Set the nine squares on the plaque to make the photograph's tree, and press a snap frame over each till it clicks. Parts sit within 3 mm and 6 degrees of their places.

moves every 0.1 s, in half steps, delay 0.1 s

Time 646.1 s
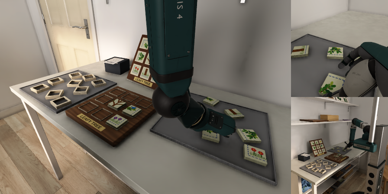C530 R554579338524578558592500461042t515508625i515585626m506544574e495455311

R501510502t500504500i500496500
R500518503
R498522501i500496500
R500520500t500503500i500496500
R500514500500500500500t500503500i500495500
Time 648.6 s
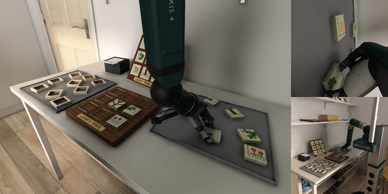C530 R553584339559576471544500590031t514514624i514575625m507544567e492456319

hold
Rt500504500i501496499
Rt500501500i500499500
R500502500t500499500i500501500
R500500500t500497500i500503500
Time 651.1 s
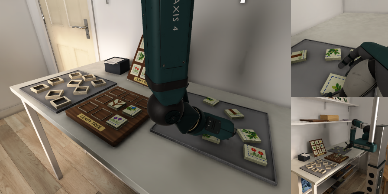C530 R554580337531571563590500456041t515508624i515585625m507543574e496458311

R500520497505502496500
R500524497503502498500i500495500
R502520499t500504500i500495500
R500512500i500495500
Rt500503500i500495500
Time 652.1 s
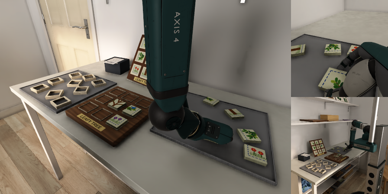C530 R554584337527576559591500459030t516515624i515577626m507544572e496461311

R507494510428436517500m500500497
R506494511424424509500t498505500m500500497
R503496510431418501500
R500498510445428496500
R499498508461444492500
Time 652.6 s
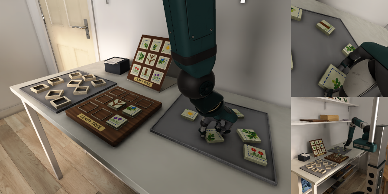C530 R555584338499600510598499519030t515515624i515576625m507544568e494452312

R499498506480468493500
hold
R501500502
R501500502500500500500
R500500500
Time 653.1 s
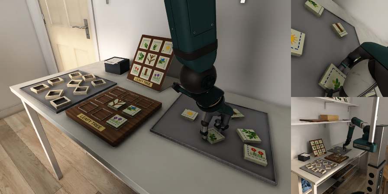C530 R555584338502600496593500538030t514515624i515576625m507544568e493451314

hold
R500498500
R500486500
R495468504
R473446520501496502500
R442434543502492503500
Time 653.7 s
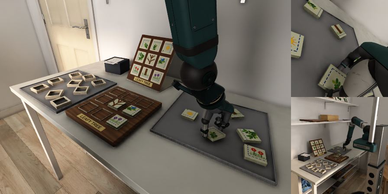C530 R554581339502600496592500538030t514515624i515576625m507544568e492448314

R407436569502486503500
R381450589502480506500
R369470598503478508500
R367486602503476508500
R365496603503476508500
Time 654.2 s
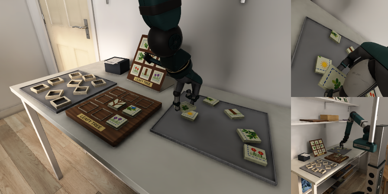C530 R531567356499600499587502550030t514515624i515576625m507544568e480432323

R366500605503474508500
R363506604503474508500
R363510604503472508500
R363518604503472508500
R368524601503474508500
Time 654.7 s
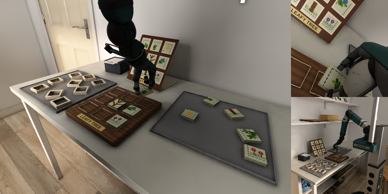C530 R497567381493600500573505569030t514515624i515576625m507544568e465429340

R387532587502478506500
R413534567502484506500
R449524538501490504500
R478510517501496502500
hold
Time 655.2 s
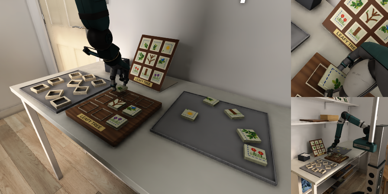C530 R473574400489599499560507580030t514515624i515576625m507544568e453435353

hold
Rt502505500i501495500
hold
R496502501
R489508506501500502500t500506499
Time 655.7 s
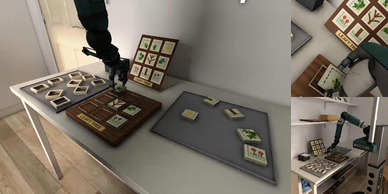C530 R473574400489599500559507580030t515515625i515577626m507544568e453436354

R488516507
R492518503
R497516500
R500512500
R501508502
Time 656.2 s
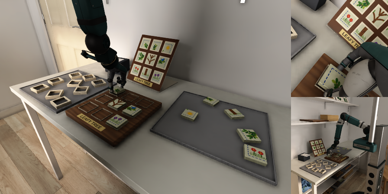C530 R471578401488599500559507580029t515516624i515577626m507544568e452439355

R499504506
R499502506503500498500
R498502501508500497500
R499504498509500496500
R500504497509500496500
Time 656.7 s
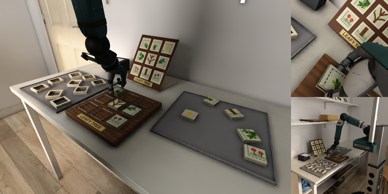C530 R471579402489599503559504581030t514515624i515576626m507544568e452440356

R500504497
hold
hold
Rt501504500i500497500
R499504498t500501500i500499500
R499502498t500499500i500501500
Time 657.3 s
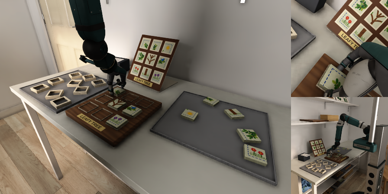C530 R471579402491599507559500581030t515515624i515576626m507544568e453441357

R500500500t500497500i500503500
R500496500t500495500i500505500
R500490500t500492500i500509500m500500503
R499478498t501496500i500506499m500500505
R505468496m500500505
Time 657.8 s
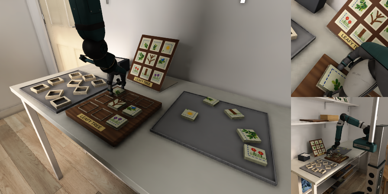C530 R470579402491599507559500581039t514510624i515583626m507544568e452441356

R529464486496500495500
R561462472494500492500m500500502
R597466455490500487500
R623474441487500482500
R637484433486500481500
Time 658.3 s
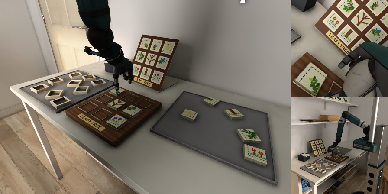C530 R482570396497600503559500580042t515508624i515586625m507543574e457433349

R640494430486498481500
R642504429484498479500
R643514428484498479500
R642526429487498480500
R636536431487498480500
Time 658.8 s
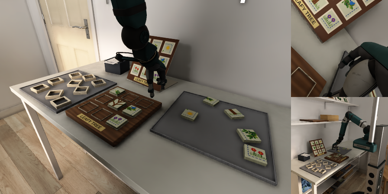C530 R517569379514599490558500581042t515508624i515586625m507543574e472435337

R616546441490498483500
R585550454490498487500
R547534473
R517514490499500496500
hold
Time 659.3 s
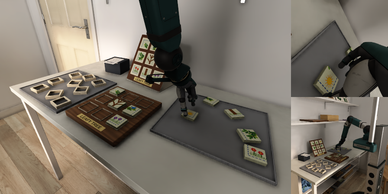C530 R543579366525595481557501582042t515508624i515586625m507543574e484448330

hold
R502508499t500505500i500494500
R502516499
R500522500t500505500i500494500
R497520500t500504500i500495500
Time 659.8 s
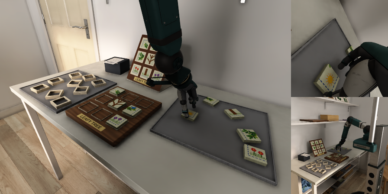C530 R543581365526595482557500582036t515511624i515581625m507543574e485450330

R500512500t500503500i500495500
R500504500t500503500i500495500
Rt500501500i500499500
R500502500499496498500t500504500i500497500m500500498
R498502501494488492500m500500497
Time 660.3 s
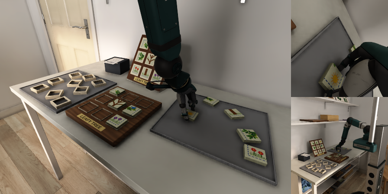C530 R543584365526595482557500582031t515514624i515577625m507543574e486452330

R496502501490478483500t500505500i500495500m500500497
R493504500484466469500i501495500m500500497
R492506499480460460500m500500497
R492504499484466462500m500500497
R494504499489476468500
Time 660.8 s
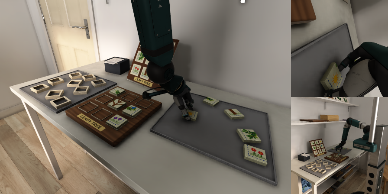C530 R543584365549585480538500593030t515515625i515576625m507544569e485454332

R497502500494486482500
R499502498497494492500
hold
hold
Rt501504500i500497500
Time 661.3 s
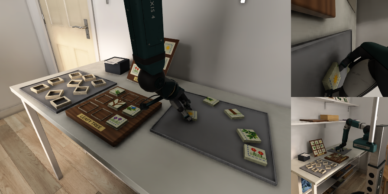C530 R543584365563576482526500596031t515514625i515577626m507544568e485457333

R500502500t500501500i500499500
R500500500t500499500i500501500
R500498500t500497500i500503500
R500494500t500495500i500505500
R502488499502502503500t500493500i500508500m500500503
R504478499507514520500t500496500m500500505
R508472501516532538500i500503500m500500505
R513476500528554554500
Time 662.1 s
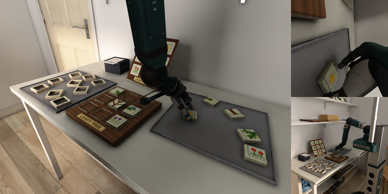C530 R543581365555581481533500594041t515508625i515585626m507543571e485454332

R515486496537574562500m500500502
R512494493547588560500
R511496492553594551500
R507498490560596537500
R505500486568596527500
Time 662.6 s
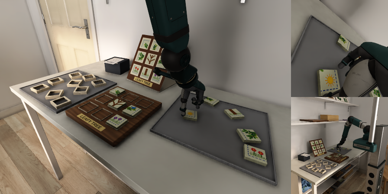C530 R544579365500600501587499549042t515508625i515585626m507543574e486448328

R501504484575592517500
R496506485580582507500
R495508486573564498500
R494508489561544492500
R497506492537524492500
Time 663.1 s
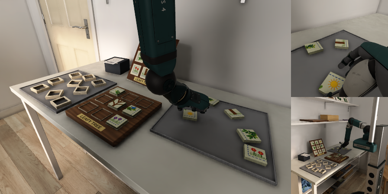C530 R544579364512579560598500480042t515508625i515585626m507543574e489453325

hold
hold
hold
R500510500502500499500t500504500i500496500
R500518500
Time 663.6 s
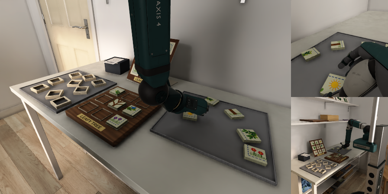C530 R544580363519571567596500473041t515508625i515585626m507543574e490458325

R500522500i500496500
R500520500t500503500i500496500
R500514500t500503500i500495500
Rt501503500i500495500
Rt500504500i500494500
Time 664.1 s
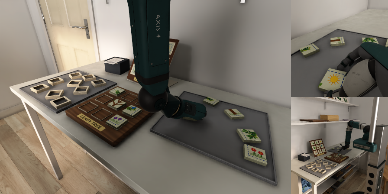C530 R544584363519571568596500473033t515513625i515578626m507543574e491463326

Rt500504500i500497500
Rt500503499i500496499
R500500500498498501500t500504499i500495499m500500497
R502498503482490503500t500505499i500494499
R504494505463476508500m500500497
R504494509442458506500m500500497
R506494511430440503500
